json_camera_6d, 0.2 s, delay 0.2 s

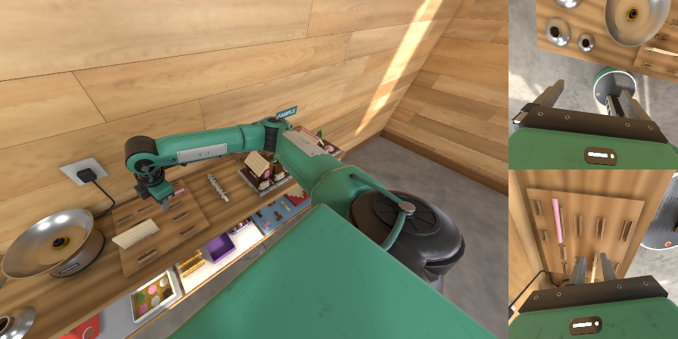R -300 109 552, -17 69 70, 79 52 -33, 28. L -539 205 195, 0 70 71, 78 -45 44, 110. Base. Camera 599, 0 -70 -71
{"right": {"position": [-0.300, 0.109, 0.552], "rotation": [0.593, -0.498, 0.633, 0.787, 0.524, -0.326], "gripper": 0.028}, "left": {"position": [-0.539, 0.205, 0.195], "rotation": [-0.631, -0.553, 0.545, 0.776, -0.450, 0.442], "gripper": 0.110}, "base": [0.000, 0.000, 0.000]}

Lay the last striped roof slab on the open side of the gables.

{"right": {"position": [-0.373, 0.158, 0.523], "rotation": [0.774, -0.433, 0.462, 0.632, 0.567, -0.528], "gripper": 0.028}, "left": {"position": [-0.539, 0.205, 0.195], "rotation": [-0.631, -0.553, 0.545, 0.776, -0.450, 0.442], "gripper": 0.110}, "base": [0.000, 0.000, 0.000]}
